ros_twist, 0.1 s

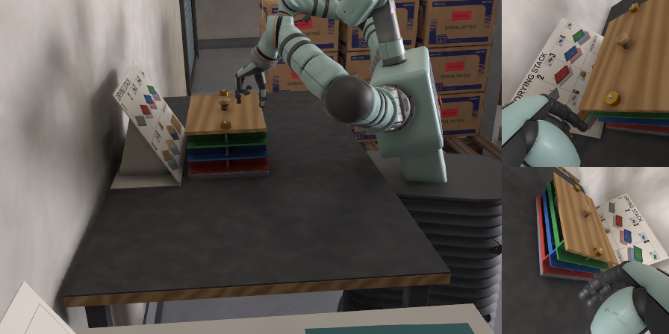R 516 -365 1048, 1 0 -100, 43 90 0, 45, tips 13 11 105, 17 68 105, 3 68 105. L 427 268 1066, 0 0 -100, -95 33 0, 38, tips 13 -5 105, 13 -74 105, 6 -37 62. Base. Camera 47 1515 1444, 27 -88 -39, -96 -28 -3

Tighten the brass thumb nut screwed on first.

right_twist: {linear: {x: 0.000, y: 0.000, z: 0.000}, angular: {x: 0.00, y: 0.00, z: 0.00}}
right_gripper: {position: 0.045}
right_thumb: {thumb_x: 0.000, thumb_y: 0.000, thumb_z: 0.000}
right_index: {index_x: 0.000, index_y: 0.000, index_z: 0.000}
right_middle: {middle_x: 0.000, middle_y: 0.000, middle_z: 0.000}
left_twist: {linear: {x: -0.076, y: 0.060, z: 0.029}, angular: {x: 0.00, y: 0.02, z: 0.11}}
left_gripper: {position: 0.041}
left_thumb: {thumb_x: 0.000, thumb_y: 0.000, thumb_z: 0.000}
left_index: {index_x: -0.001, index_y: -0.022, index_z: 0.000}
left_middle: {middle_x: 0.000, middle_y: 0.000, middle_z: 0.000}
cmd_vel: {linear: {x: 0.000, y: 0.000}, angular: {z: 0.00}}
